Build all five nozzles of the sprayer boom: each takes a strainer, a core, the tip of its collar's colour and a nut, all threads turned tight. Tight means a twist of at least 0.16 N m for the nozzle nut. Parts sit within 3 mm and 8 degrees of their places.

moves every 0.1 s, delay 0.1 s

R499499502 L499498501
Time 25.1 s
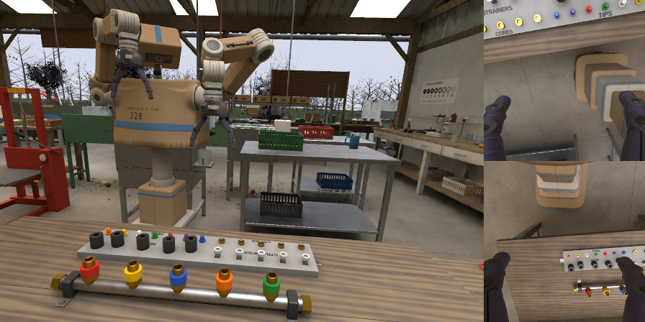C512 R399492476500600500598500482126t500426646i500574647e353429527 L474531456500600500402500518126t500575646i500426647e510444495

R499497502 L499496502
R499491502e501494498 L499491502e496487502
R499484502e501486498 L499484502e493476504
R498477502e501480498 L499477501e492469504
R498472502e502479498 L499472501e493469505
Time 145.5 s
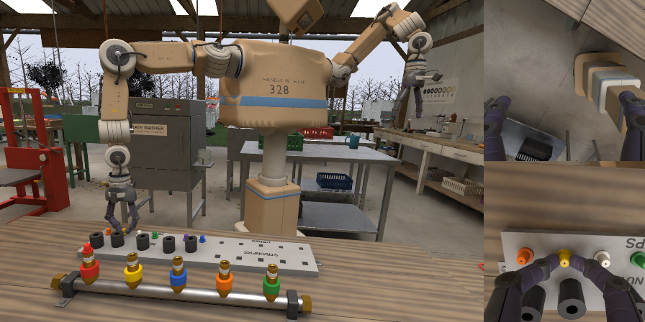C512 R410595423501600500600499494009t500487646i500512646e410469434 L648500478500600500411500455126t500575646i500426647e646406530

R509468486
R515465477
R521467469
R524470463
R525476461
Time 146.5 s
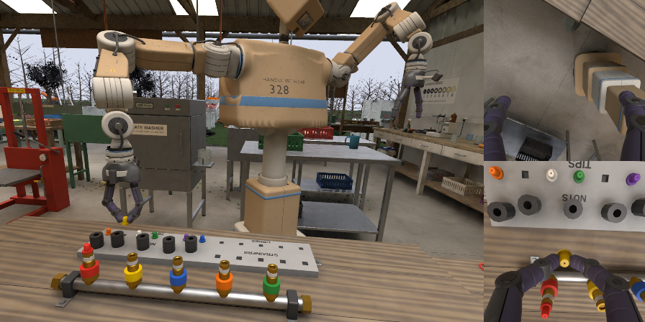C512 R428570391501600500600499494008t500487646i500512647e412466430 L648500478500600500411500455126t500575646i500426647e646406531

R528493457
R527497459
R523502466
R515508478
R507509489
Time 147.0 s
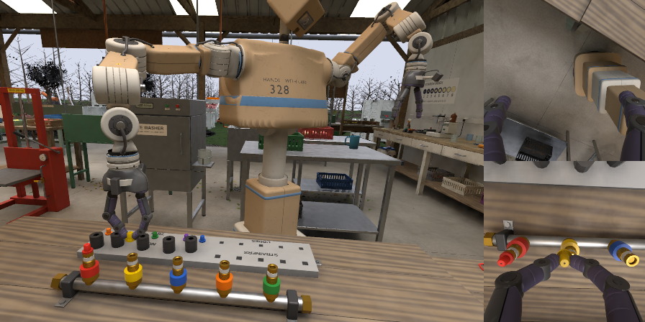C512 R442568369501600500600499493008t500487646i500512647e427473414 L648500478500600500411500455126t500575646i500426647e646406531

R503504497
hold
hold
hold
R500500501
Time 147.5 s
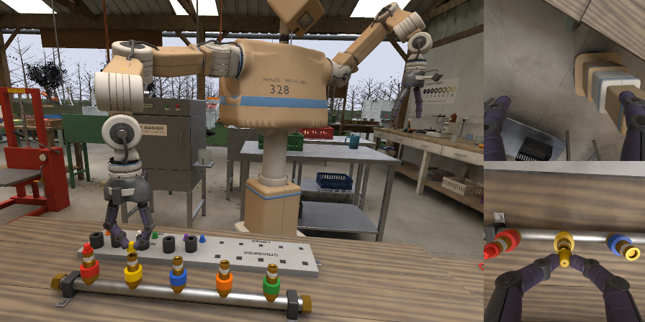C512 R444570365501600500600499494008t500487646i500512647e431475411 L648500478500600500411500455126t500575646i500426647e646406531

R500502501
R500504501
R500504501
R500503502
R501502502t500504499i500494498
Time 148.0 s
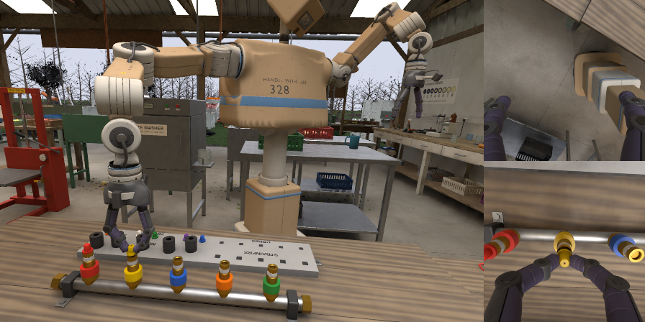C512 R443572365501600500600499494008t500487646i500512647e431476411 L648500478500600500411500455126t500575646i500426647e646406531

R501501502t500501499i500498499
Rt500499500i500501500
Rt500497500i500503500
Rt500495500i500505500
Rt500495500i500505500
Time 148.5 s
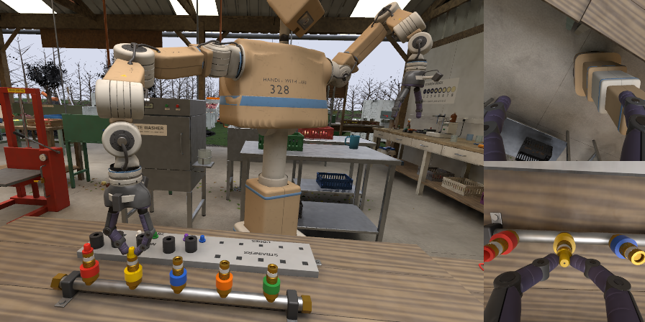C512 R443574365500600500600500494012t500485646i500514647e432476411 L648500478500600500411500455126t500575646i500426647e646406531

Ri500503500
Rt500499500
hold
hold
R502487505
R505478511
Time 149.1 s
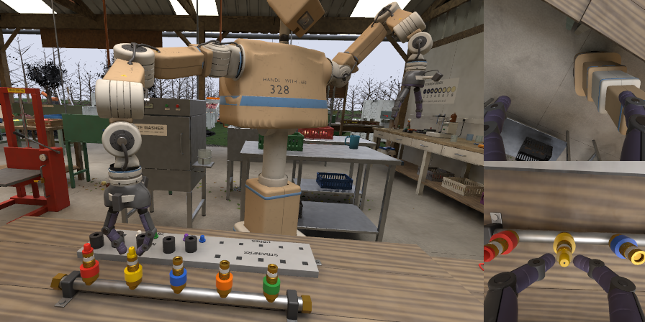C512 R444572366501600499600499493021t500481646i500518647e431475411 L648500478500600500411500455126t500575646i500426647e646406531

R513479527
R521487542
R525499550
R526509552501499500500
R526517551
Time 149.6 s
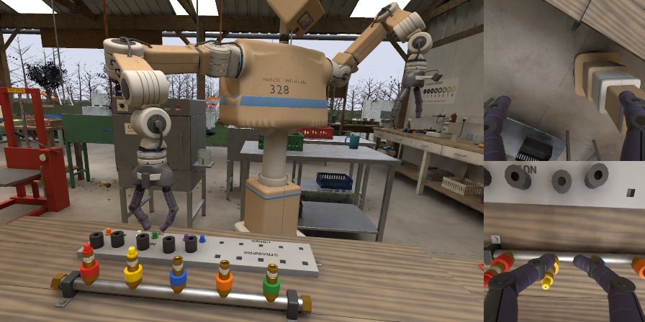C512 R453568382500600499600500494021t500481646i500518647e422472418 L648500478500600500411500455126t500575646i500426647e646406531

R525520550501500500500
R524523548
R524526549e509514495
R523527545
R521527542
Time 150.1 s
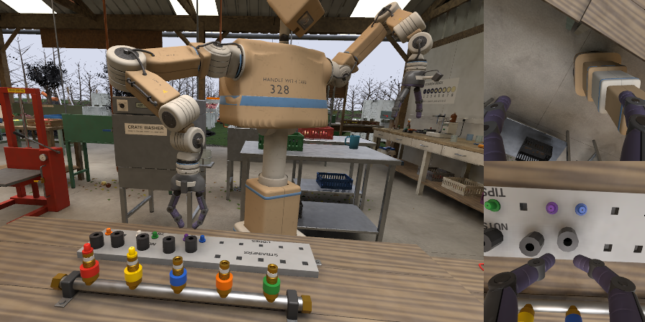C512 R466580407499600500600501494021t500481646i500518647e423477418 L648500478500600500411500455126t500575646i500426647e646406531

R515525532
R509519520
R504511511
R502503505
hold
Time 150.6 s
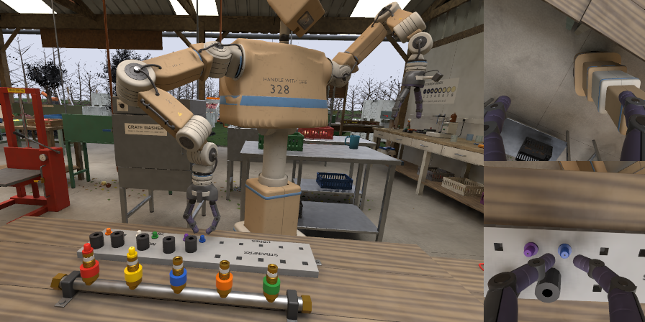C512 R472591419499600500600501494021t500481646i500518647e429486417 L648500478500600500411500455126t500575646i500426647e646406531

hold
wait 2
R499499500
R499499499
hold
hold
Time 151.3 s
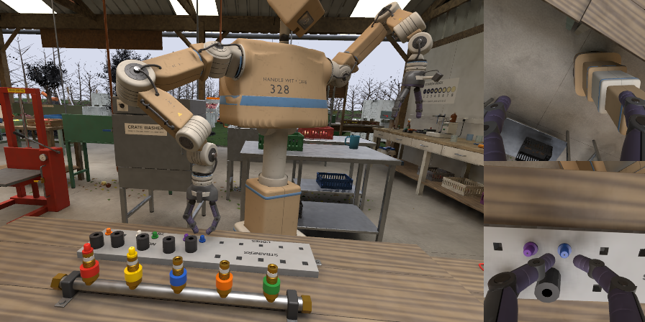C512 R472591418500600500600500494021t500481646i500518647e429486417 L648500478500600500411500455126t500575646i500426647e646406531

hold
R500503501
R500507501
R499509502
R499510502
R500508501
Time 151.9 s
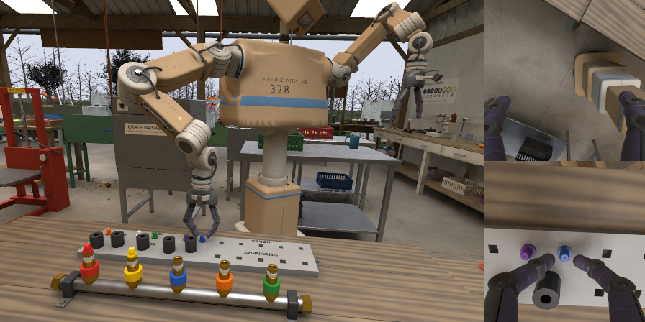C512 R472595418500600500600500494021t500481646i500518647e430488417 L648500478500600500411500455126t500575646i500426647e646406531

R500505501
hold
hold
hold
Rt500506500i500495500
R500499501
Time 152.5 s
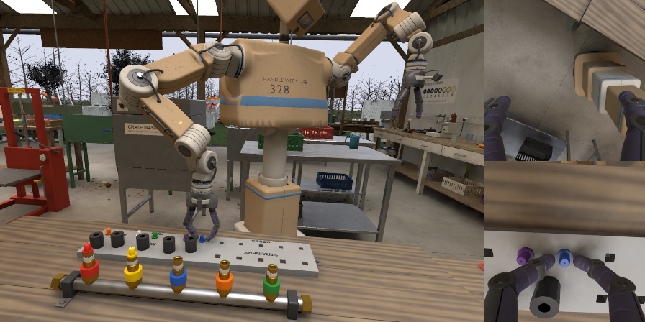C512 R472596418500600500600500494019t500482646i500518647e430489417 L648500478500600500411500455126t500575646i500426647e646406531

Rt500506500i500495500
Rt500506500i500494500
Rt500501500i500497500
Rt500504498i500494497
Rt500506497i500491496
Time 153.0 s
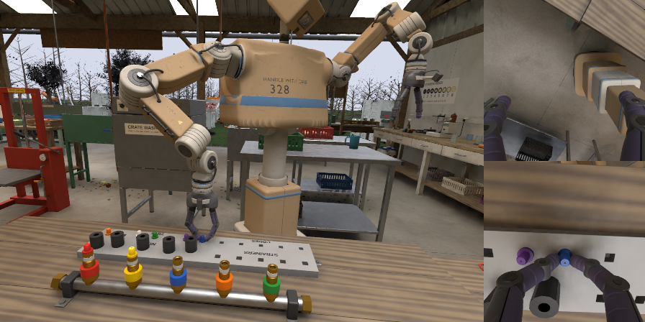C512 R472596418500600500600500494010t500487647i500514648e430489417 L648500478500600500411500455126t500575646i500426647e646406531

hold
R500496501t500507498i500491497
R500491501
R500483498
R499475494
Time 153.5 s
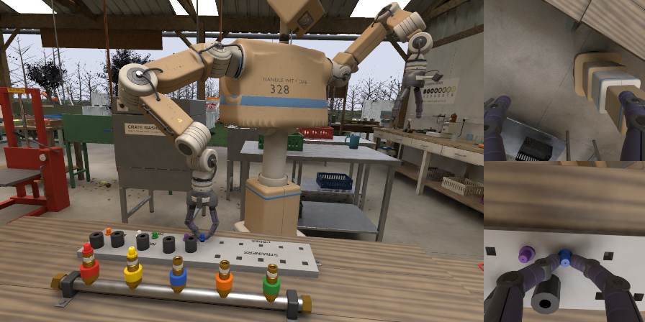C512 R472593418500600500600500494008t500488647i500513647e429487417 L648500478500600500411500455126t500575646i500426647e646406531

R499468485
R499465474
R498466464
R498471458
R498476455
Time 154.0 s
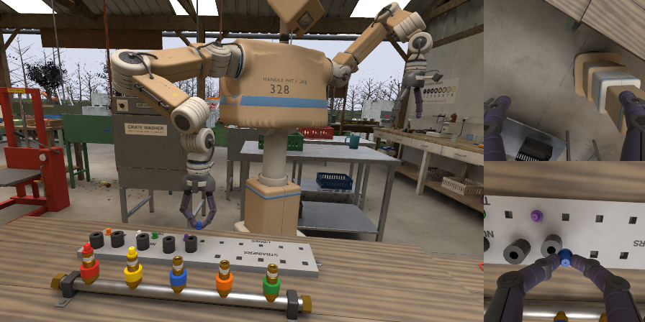C512 R471577403500600500600500494008t500488647i500513647e427478415 L648500478500600500411500455126t500575646i500426647e646406531

R498479452
R498483451
R498486450e518493485
R498490452e522496484
R498493453
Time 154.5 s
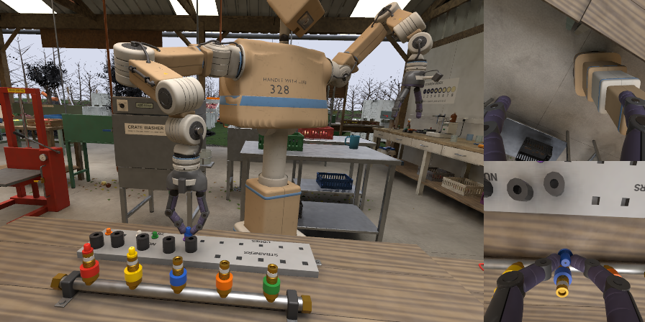C512 R469569380500600500600500494008t500488647i500513647e432475410 L648501478500600500411500455126t500575646i500426647e646406531

R498498460
R498504471
R498505484
R499502495
hold
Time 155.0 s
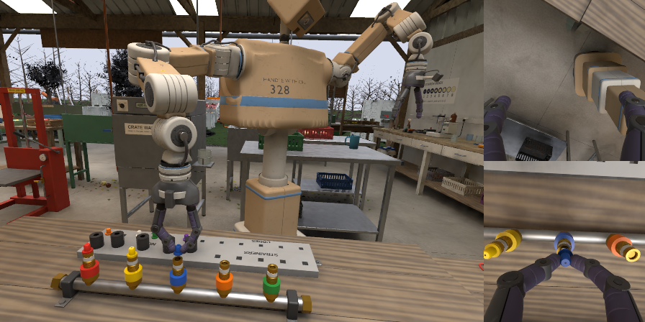C512 R468570364500600501600500494008t500488647i500513647e443476404 L648500478500600500411500455126t500575646i500426647e646406531

hold
hold
R500499501
hold
R499500501
R499502501
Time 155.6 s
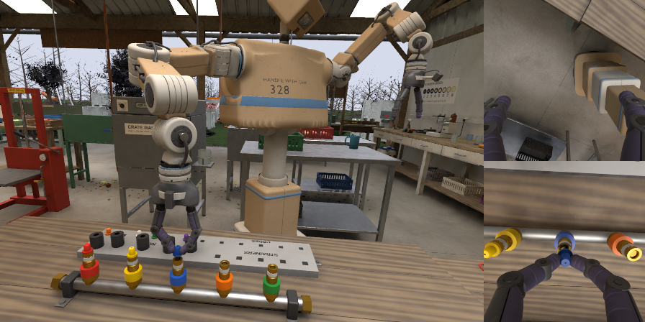C512 R468571363500600500600500494008t500488647i500513647e443477404 L648500478500600500411500455126t500575646i500426647e646406531

R499504501
R500505502
R500504502
R500503502t500504498i500493497
Rt500501499i500498499
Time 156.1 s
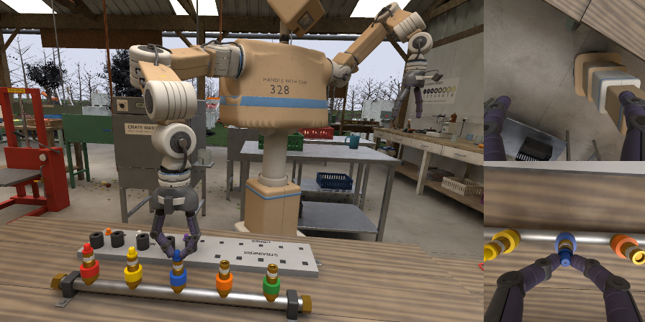C512 R468574363500600500600500494008t500488647i500513647e444478404 L648500478500600500411500455126t500575646i500426647e646406531

Rt500499500i500501500
Rt500497500i500504500
Rt500495500i500505500
Rt500493500i500506500
Rt500496500i500502500
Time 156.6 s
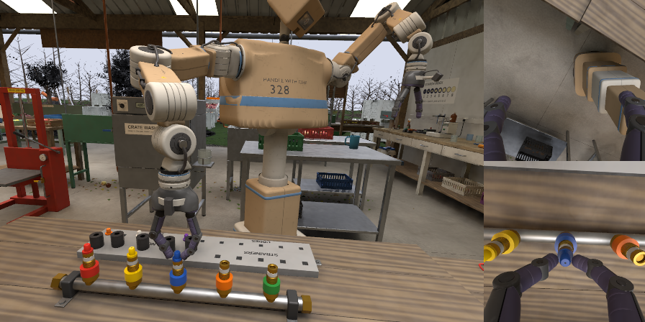C512 R468574363500600500600500494017t500483647i500517647e444478404 L648500478500600500411500455126t500575646i500426647e646406531

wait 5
R500498502
hold
hold
R499488503
R495477506
R482475516
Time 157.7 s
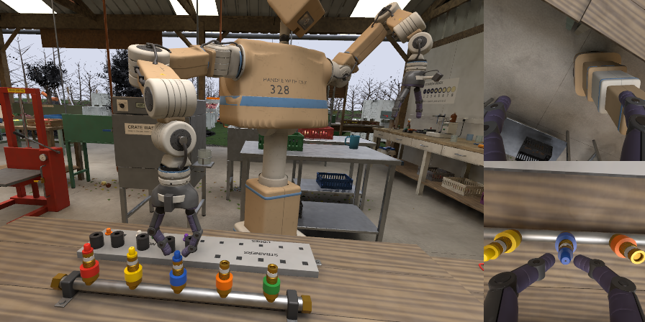C512 R468571364500600500600500494022t500481647i500519647e443477404 L648500478500600500411500455126t500575646i500426647e646406531

R469480527
R460490534
R457498536
R458505536
R458508536
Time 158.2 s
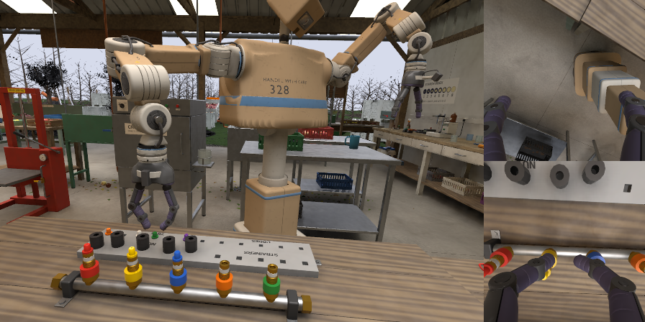C512 R450565379500600499600500494022t500481647i500519647e424471416 L648500478500600500411500455126t500575646i500426647e646406531

R458510536
R458512535
R459514535
R458515536
R459516535
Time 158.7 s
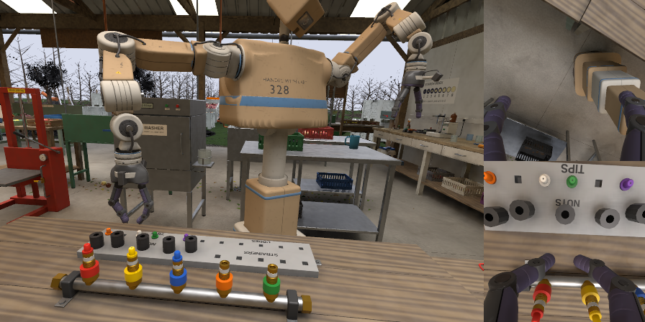C512 R428572397500600500600500494022t500481647i500519647e411465431 L648500478500600500411500455126t500575646i500426647e646406531

R460516534
R460518534
R460519534
R461520533
R465520530
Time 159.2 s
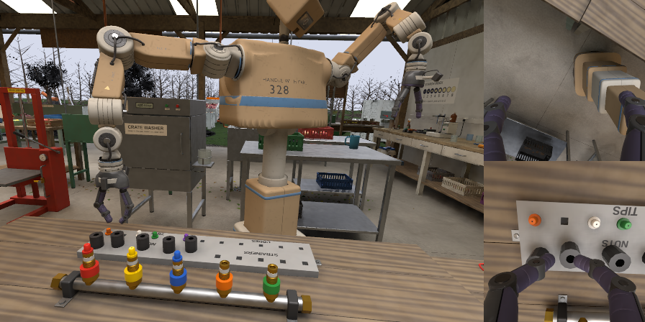C512 R407583415500600500600500494021t500481647i500519647e407461438 L648500478500600500411500455126t500575646i500426647e646406531

R474518522
R483515515
R492508508
hold
hold
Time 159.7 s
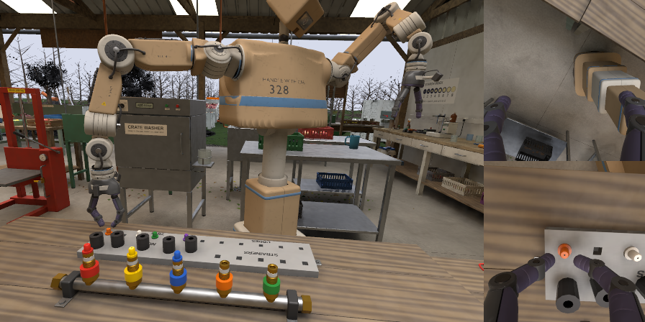C512 R397591423500600500600500494021t500481647i500519647e408466437 L648500478500600500411500455126t500575646i500426647e646406530

hold
R501502501
R501506501
R501510501
R500510501
R500508501
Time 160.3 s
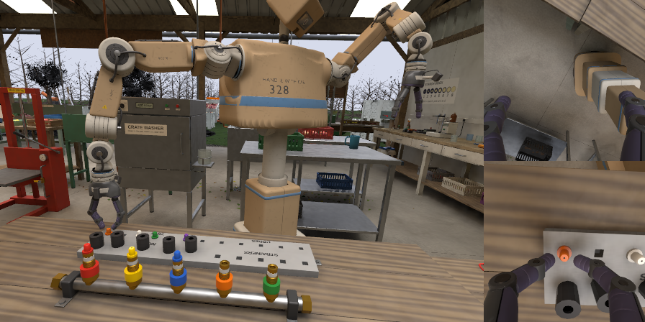C512 R397593423500600500600500494021t500481647i500519647e409469435 L648500478500600500411500455126t500575646i500426647e646406530

R500504502
R501501502
hold
hold
Rt500507500i500495500
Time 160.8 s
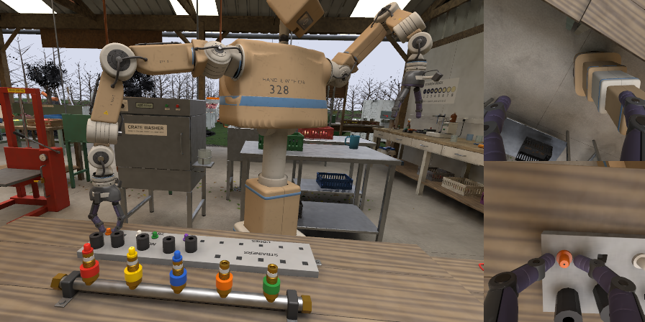C512 R397596424500600500600500494021t500481647i500519647e410471434 L648500478500600500411500455126t500575646i500426647e646406531

hold
Rt500507500i500494500
Rt500507500i500494500
Rt500502499i500498499
Rt500505497i500493497
